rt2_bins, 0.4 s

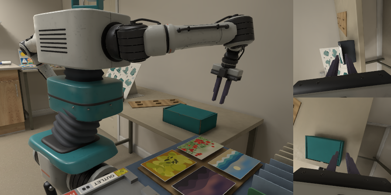R 573 -314 162, 3 17 -98, -13 -98 -18, 30. L 479 473 80, 97 -18 -17, -17 3 -99, 26. Base. Camera -385 -635 415, 75 60 -26, 63 -78 2

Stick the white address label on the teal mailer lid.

0 128 128 128 128 128 128 195 142 125 125 128 128 128 204 128 128 128
